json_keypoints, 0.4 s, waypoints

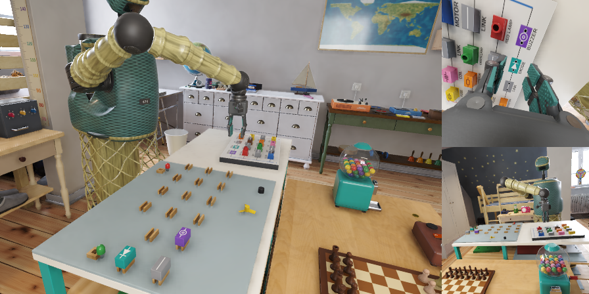R 645 182 100, 1 1 -100, -90 -43 -2, 44. Base. Camera 1306 -755 441, -59 73 -34, 77 64 5
{"arm": {"points": [643.6, 180.5, 220.4, 673.6, 195.9, 100.9, 616.0, 168.5, 100.0]}, "base": [0.0, 0.0, 0.000]}

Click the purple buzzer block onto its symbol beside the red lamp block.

{"arm": {"points": [709.3, 47.9, 221.2, 739.7, 61.4, 101.6, 681.5, 35.0, 100.9]}, "base": [0.1, 0.0, 0.000]}
